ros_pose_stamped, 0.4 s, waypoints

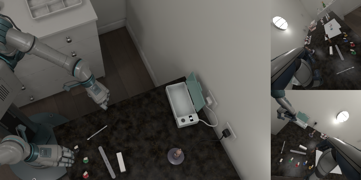R 457 -90 375, 0 0 -100, 88 47 0, 93, tips 15 -10 122, 21 103 119, 4 105 123, -13 105 119, -28 102 98. L 475 196 274, 0 0 -100, -96 29 0, 8, tips 17 -28 104, 18 -65 104, 6 -36 86, -9 -31 77, -18 -32 70. Camera 817 -178 1571, -16 36 -92, 90 43 1
right_pose: {position: {x: 0.4571, y: -0.0897, z: 0.3748}, orientation: {x: -0.514, y: -0.858, z: 0.000, w: 0.000}}
right_gripper: {position: 0.0931}
right_thumb: {thumb_x: 0.0148, thumb_y: -0.0098, thumb_z: 0.1220}
right_index: {index_x: 0.0213, index_y: 0.1034, index_z: 0.1191}
right_middle: {middle_x: 0.0039, middle_y: 0.1051, middle_z: 0.1229}
right_ring: {ring_x: -0.0126, ring_y: 0.1054, ring_z: 0.1195}
right_little: {little_x: -0.0284, little_y: 0.1015, little_z: 0.0984}
left_pose: {position: {x: 0.4753, y: 0.1963, z: 0.2737}, orientation: {x: -0.595, y: 0.803, z: 0.002, w: 0.000}}
left_gripper: {position: 0.0079}
left_thumb: {thumb_x: 0.0169, thumb_y: -0.0277, thumb_z: 0.1037}
left_index: {index_x: 0.0179, index_y: -0.0653, index_z: 0.1043}
left_middle: {middle_x: 0.0063, middle_y: -0.0359, middle_z: 0.0858}
left_ring: {ring_x: -0.0086, ring_y: -0.0313, ring_z: 0.0773}
left_little: {little_x: -0.0181, little_y: -0.0319, little_z: 0.0697}

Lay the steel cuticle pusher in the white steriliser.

right_pose: {position: {x: 0.4572, y: -0.0898, z: 0.3745}, orientation: {x: -0.514, y: -0.858, z: 0.000, w: 0.000}}
right_thumb: {thumb_x: 0.0148, thumb_y: -0.0097, thumb_z: 0.1220}
left_pose: {position: {x: 0.4673, y: 0.1231, z: 0.2541}, orientation: {x: -0.517, y: 0.856, z: -0.002, w: -0.003}}
left_gripper: {position: 0.0093}
left_thumb: {thumb_x: 0.0179, thumb_y: -0.0277, thumb_z: 0.1037}
left_index: {index_x: 0.0179, index_y: -0.0683, index_z: 0.1053}
left_middle: {middle_x: 0.0063, middle_y: -0.0359, middle_z: 0.0868}
left_ring: {ring_x: -0.0086, ring_y: -0.0313, ring_z: 0.0783}
left_little: {little_x: -0.0181, little_y: -0.0319, little_z: 0.0707}
